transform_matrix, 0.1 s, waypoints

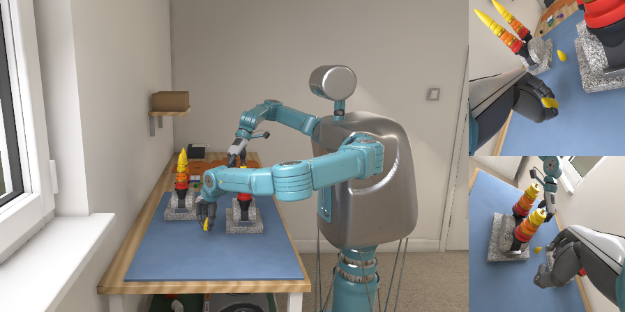R 466 -128 171, 0 0 -100, 63 78 0, 21, tips 16 22 106, 17 72 107, 6 44 74. L 574 119 56, -1 0 -100, -52 86 0, 17, tips 15 -28 124, 24 -60 126, 7 -59 125. Base. Camera 514 1286 573, -3 -97 -23, -100 2 1
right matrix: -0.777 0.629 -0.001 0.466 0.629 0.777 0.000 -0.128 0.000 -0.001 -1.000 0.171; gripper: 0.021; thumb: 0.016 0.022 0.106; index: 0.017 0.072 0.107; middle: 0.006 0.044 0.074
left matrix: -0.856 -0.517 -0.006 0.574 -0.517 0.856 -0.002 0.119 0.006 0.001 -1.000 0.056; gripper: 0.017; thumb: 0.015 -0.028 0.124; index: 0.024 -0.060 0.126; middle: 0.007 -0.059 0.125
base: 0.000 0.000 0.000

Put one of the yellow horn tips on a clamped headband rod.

right matrix: -0.777 0.629 -0.001 0.466 0.629 0.777 -0.001 -0.129 0.000 -0.001 -1.000 0.171; index: 0.016 0.072 0.107; middle: 0.006 0.044 0.073
left matrix: -0.813 -0.582 -0.006 0.581 -0.582 0.813 0.006 0.144 0.002 0.009 -1.000 0.055; gripper: 0.002; thumb: 0.016 -0.040 0.121; index: 0.023 -0.054 0.124; middle: 0.007 -0.054 0.122
